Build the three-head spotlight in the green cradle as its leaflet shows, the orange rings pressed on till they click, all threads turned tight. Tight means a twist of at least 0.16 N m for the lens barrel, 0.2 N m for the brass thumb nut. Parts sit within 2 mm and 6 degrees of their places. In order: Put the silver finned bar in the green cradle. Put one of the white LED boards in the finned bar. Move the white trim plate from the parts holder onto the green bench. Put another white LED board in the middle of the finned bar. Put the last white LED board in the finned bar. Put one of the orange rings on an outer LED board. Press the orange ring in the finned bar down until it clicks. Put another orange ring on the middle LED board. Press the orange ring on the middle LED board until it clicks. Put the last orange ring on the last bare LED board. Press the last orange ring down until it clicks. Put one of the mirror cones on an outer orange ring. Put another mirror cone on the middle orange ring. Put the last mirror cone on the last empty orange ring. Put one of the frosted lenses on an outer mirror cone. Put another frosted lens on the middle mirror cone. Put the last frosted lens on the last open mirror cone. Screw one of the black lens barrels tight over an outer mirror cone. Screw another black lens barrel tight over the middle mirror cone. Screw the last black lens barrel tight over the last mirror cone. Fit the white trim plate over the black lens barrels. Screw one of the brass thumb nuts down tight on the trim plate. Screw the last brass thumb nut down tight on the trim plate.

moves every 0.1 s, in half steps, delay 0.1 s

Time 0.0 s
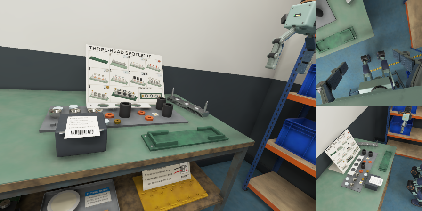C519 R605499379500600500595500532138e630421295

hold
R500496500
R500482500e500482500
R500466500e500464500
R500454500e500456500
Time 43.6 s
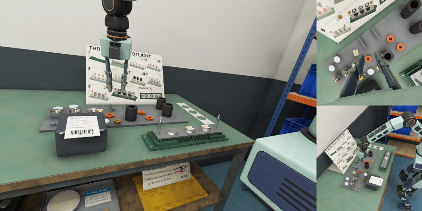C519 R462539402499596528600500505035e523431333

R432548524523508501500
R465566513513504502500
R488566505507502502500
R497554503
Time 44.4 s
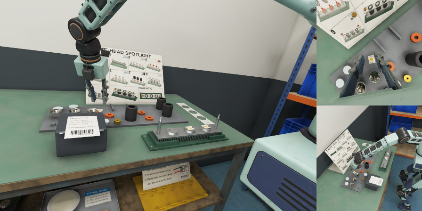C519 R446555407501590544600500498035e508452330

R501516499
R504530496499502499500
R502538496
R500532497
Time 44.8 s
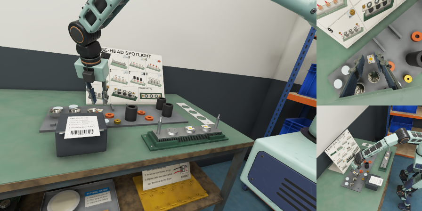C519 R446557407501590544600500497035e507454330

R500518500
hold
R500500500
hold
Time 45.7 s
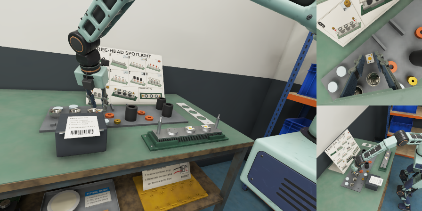C519 R446564407502590543600500497035e506457330

R500500500
hold
hold
hold
hold
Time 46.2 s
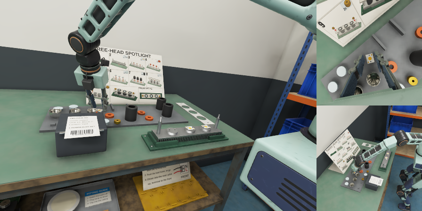C519 R446564407502590544600500497035e506457330

hold
R500502500
R500504500500500500482
hold
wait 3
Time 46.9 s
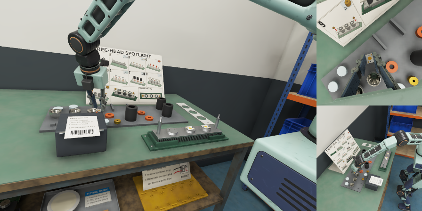C519 R446564407501590544600500497023e506457330

hold
R503480500500500500493
R503454500500500500504
R500422500
R504406499500504500500
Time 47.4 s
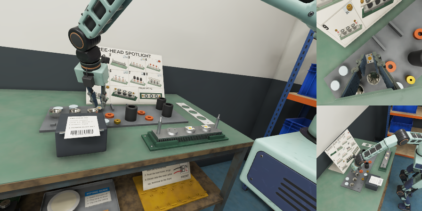C519 R446559407501590544600500497023e507454330

R526410487499514499500
R556430473499524499500
R585462460500536500500
R603488450500544500500
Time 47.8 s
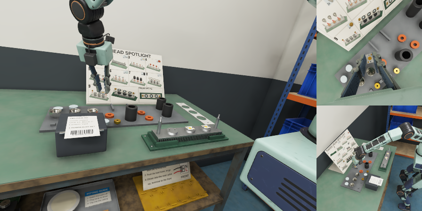C519 R453541404505590543599500488023e513441325

R610500446500548497500
R613500446499548496500
R613500446499548499500
R613502446499548499500
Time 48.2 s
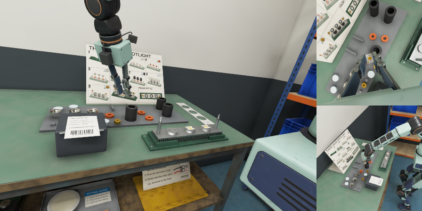C519 R473539394517590540591501459023e518430315

R614502445500550497500
R613502443500550497500
R613500443499550499500
R609504447499548499500
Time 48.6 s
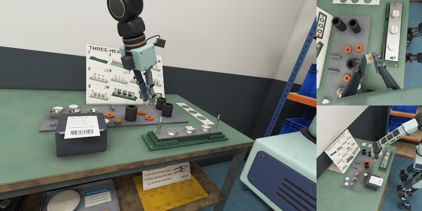C519 R498539382530590531571501430023e525422308

R590524456499540499500
R565544468499528499500
R538552482500516497500
R513546494
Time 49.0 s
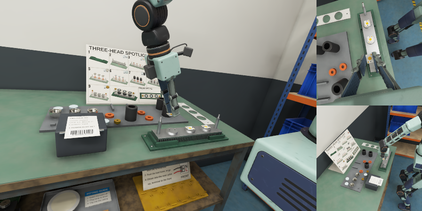C519 R521544371538590519544500410023e528419306

R504526499
R500508500
R500500500
hold
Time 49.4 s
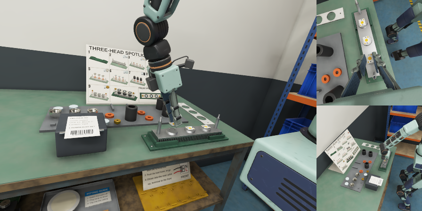C519 R522551370540590518542500409023e524423307

R500502500
R499504499500502500500
R497508497
R494510497
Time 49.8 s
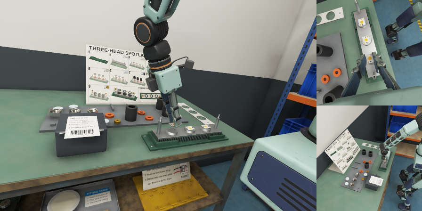C519 R522551370540590518541500409023e524423307

R496510496497502500500
R497510497
R500512500
R500512500
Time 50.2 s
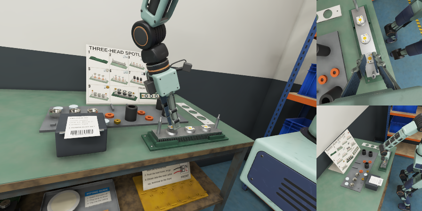C519 R521554369540590516540499408023e522424307

R500510500
R500510500
R500512500
R500512500
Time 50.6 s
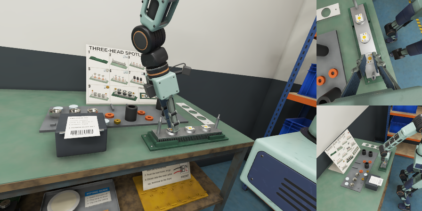C519 R521556369540590516540499408023e521426308

R500500500
hold
hold
R500500500
hold
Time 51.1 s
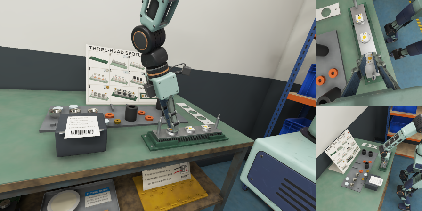C519 R521556370540590516540499408023e521426308

hold
R500500500500500500510
R500500500500500500509
hold
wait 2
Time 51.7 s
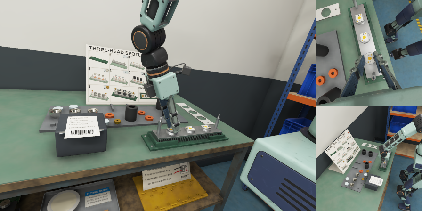C519 R521556369540590516540499408032e521426308

hold
R500480500
R497456500
R488432505500498503500
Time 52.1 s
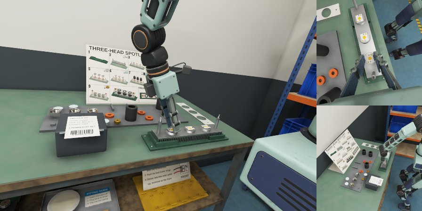C519 R521555369540590516540499408032e522425308

R474424513498496504504
R442446526495490510500
R412476540492484515505
R394494547489482518500
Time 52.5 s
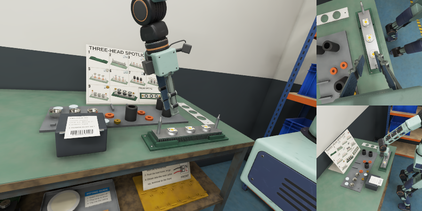C519 R517541371536592517543500409036e530418307

R393500549489480521500
R391502550489480521500
R391502550488480519506
R390502549486480521500
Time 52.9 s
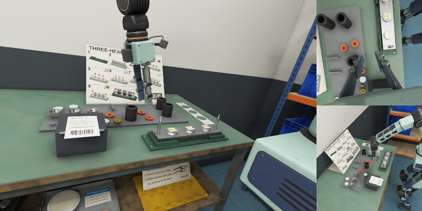C519 R491539382520597513556499417039e526423318

R392504547486482521503
R400516545488482519500
R415534537488484516500
R446554524492490512500
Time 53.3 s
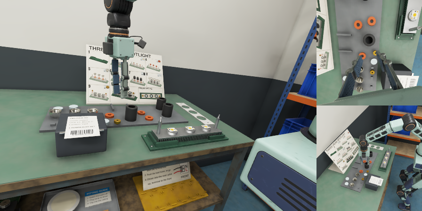C519 R468540392506600504568499426048e520434332

R472570514
R490566504498498504500
R497552500
R500528500
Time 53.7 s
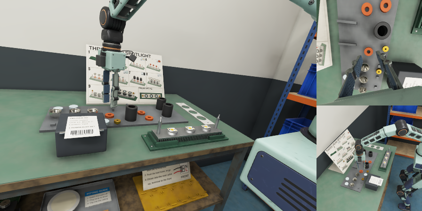C519 R460553396501600500571499430048e516445340

hold
hold
hold
R503516503
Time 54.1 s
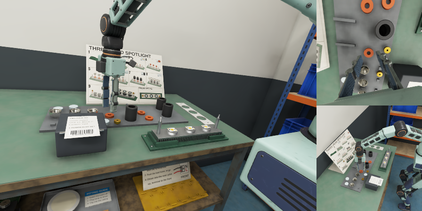C519 R460556396500600500571500430048e516446341

R503532506
R501540504
R500534503
R500520500
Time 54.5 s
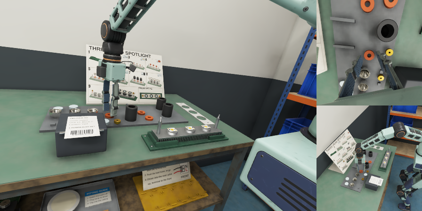C519 R461562397500600500571500430048e515450342

hold
hold
R500498500501500501471
hold
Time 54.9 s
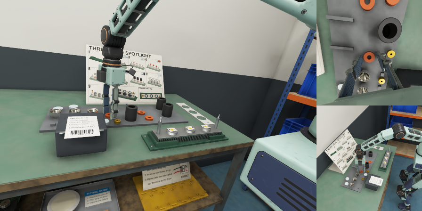C519 R461565397500600500571500430048e514451342

R500500500
hold
hold
hold
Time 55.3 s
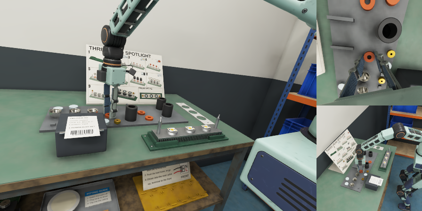C519 R461564397499600501571501430035e514450342

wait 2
R500478500
R500450500
R500420500
R506408497
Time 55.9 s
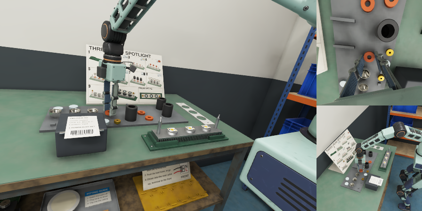C519 R461559397499600501571501430034e515447341

R529412496499504499500
R560430492499508499500
R591460487499510499500
R614486486499512499500
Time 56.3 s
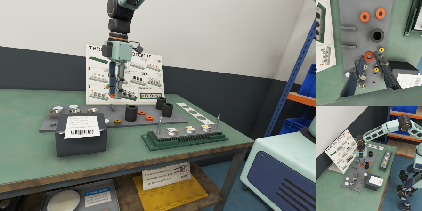C519 R465543396499600501570501428034e522434337

R621500484499512499500
R624500485499512499500
R624498485500512497500
R620500483500514497500
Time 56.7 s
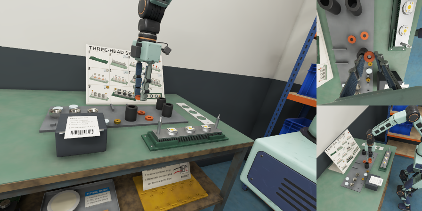C519 R493539393499600501562501422034e535420333

R620500483499514499500
R621500484499512499500
R623500483499512499500
R621500484499512499500
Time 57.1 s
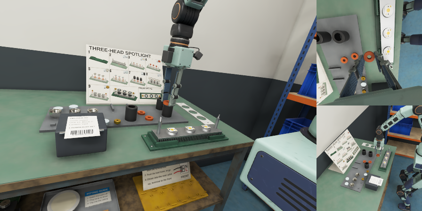C519 R520539389499600501554501416034e549411330

R621500484499512499500
R618504484499514499500
R594524487500512497500
R566546492500506497500
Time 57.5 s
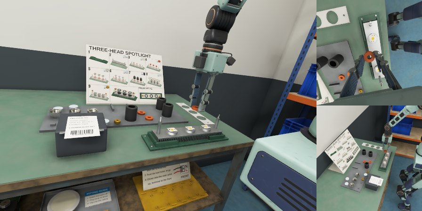C519 R547540386499600500546501411034e561405328

R534552496500502497500
R513546499
R503526500
R500508500
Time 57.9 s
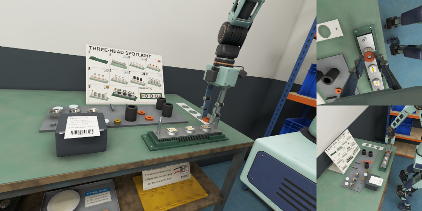C519 R556549385500600500543500410034e560408335

hold
hold
hold
hold
R501502501
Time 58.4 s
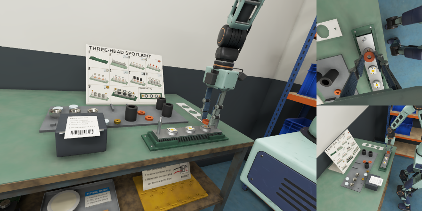C519 R556551385500600501543501410034e560408335

R501508501
R501510504
R503510506500502500500
R503510503
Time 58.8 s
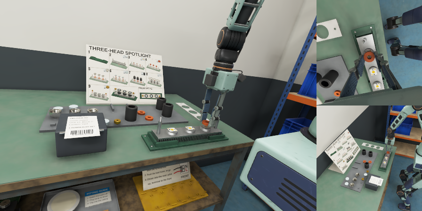C519 R556552386500600501543501410034e559409337

R501512501
R500510500
R500510500
R500510500
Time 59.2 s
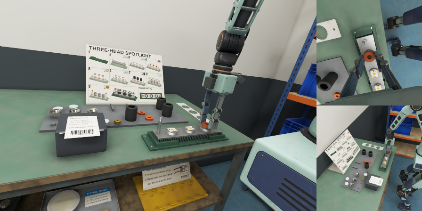C519 R557555386500600501542500409034e558410339

R500512500
R500516500
R500522500
R500524500
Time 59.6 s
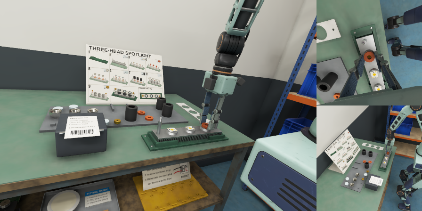C519 R557556386500600501542501409035e558411340

R500524500
R499502501500500500500
hold
hold
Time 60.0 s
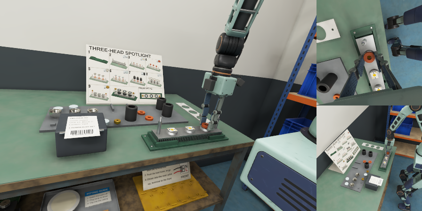C519 R557556386500600500542500409034e558411341

R500502500
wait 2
R500490500500498500500
R500480500
R499486499
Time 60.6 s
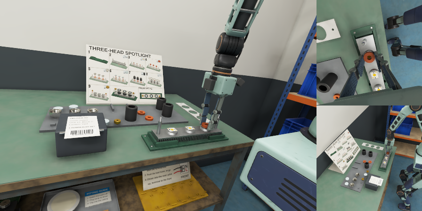C519 R557556386500600500542500409034e558411340

hold
R500500500
hold
hold
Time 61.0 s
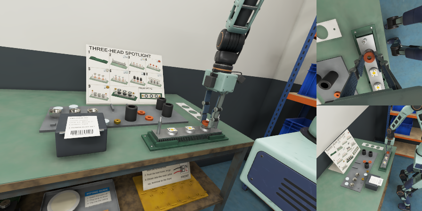C519 R557554386500600500543500410034e559410338

R501504501499500501500
R501510501
R500512500499498501500
R499512499
R500510500
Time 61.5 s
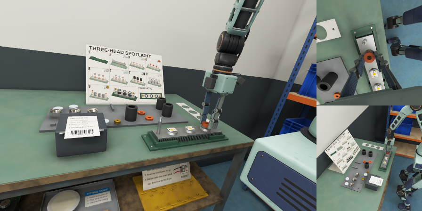C519 R557555386499600500543500410034e559411340

R500508500
R500500500
hold
hold
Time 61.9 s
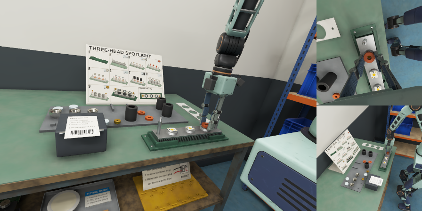C519 R557556386499600499544500410034e559411341

hold
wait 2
R500500500500500500512
hold
hold
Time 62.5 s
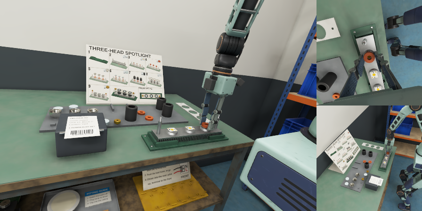C519 R557556386499600499544500410039e559411341

hold
hold
hold
R500492500
R500482500501500499500
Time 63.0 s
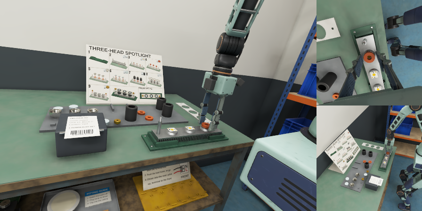C519 R557556386499600499544500410046e559411341

R500480500
R500482500
hold
R500496500
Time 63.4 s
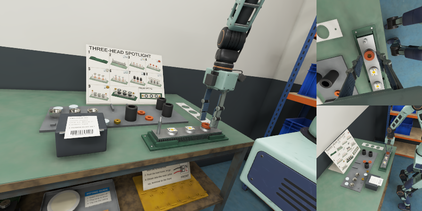C519 R557552386499600500543500410046e560409337

hold
R500500500500500500463
hold
hold
hold
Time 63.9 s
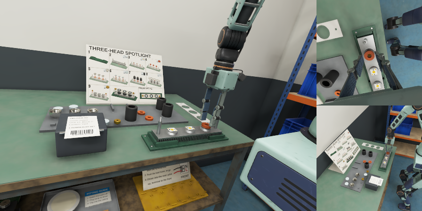C519 R557552386500600500543500410035e560409337

hold
hold
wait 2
R500502500
R500508500
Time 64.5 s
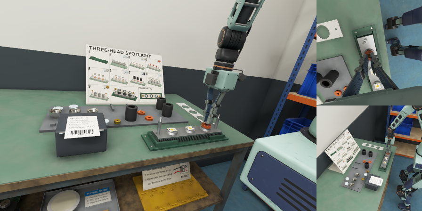C519 R557552386500600500543500410009e560409337

R500512500
R500512500
R500510500
R500512500
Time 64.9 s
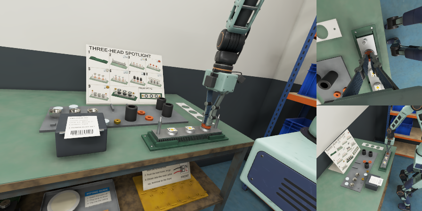C519 R557554386500600500544500410009e559410339

R500516500
R500522500
R499524501
R499502501
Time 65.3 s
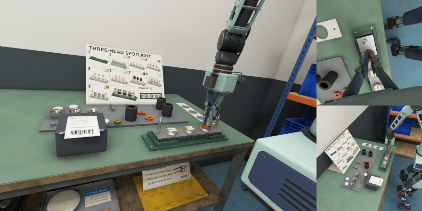C519 R557554386499600500543501410009e559410339

hold
hold
hold
hold
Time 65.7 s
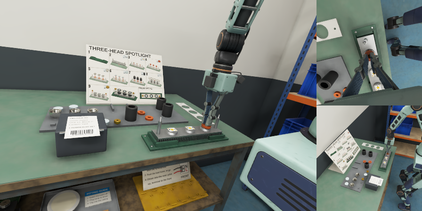C519 R557554386499600500544500410009e559410339

hold
R501478499
R497452500500498500506
R478436509501490499500
R454436523499480499510
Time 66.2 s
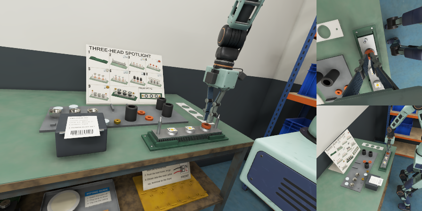C519 R557551386499600500544500410009e561408335

R422460539499466499500
R397488550500454500508
R386502553499448499500
R386502553500446500510
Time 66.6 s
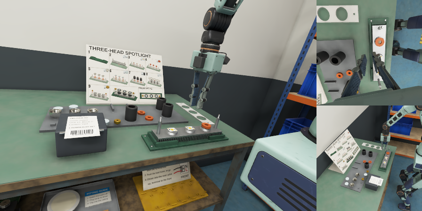C519 R541540394500600500564500424025e557408333

R383500553501446501500
R384500554501448501510
R384502554499448501500
R390506551499448501507
